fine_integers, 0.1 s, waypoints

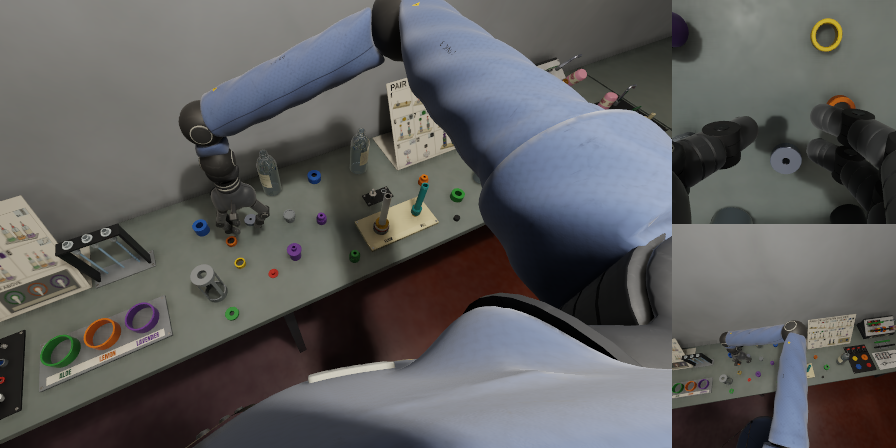R 700 35 96, -1 -1 -100, 22 98 -1, 40, tips 0 -32 177, 15 30 178, -15 30 178. Base. Head -21 57. Camera 125 -29 890, 51 -19 -84, -36 -93 0
69968,3495,9597,-3392,-31156,185,3974,0,-3217,17652,1517,2991,17780,-1517,3022,17778,0,0,0,-3630,9895

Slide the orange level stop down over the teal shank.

71192,8112,7664,-3363,-31356,468,3951,0,-3215,17660,1517,3037,17790,-1517,3069,17788,-13,70,0,-3602,9888
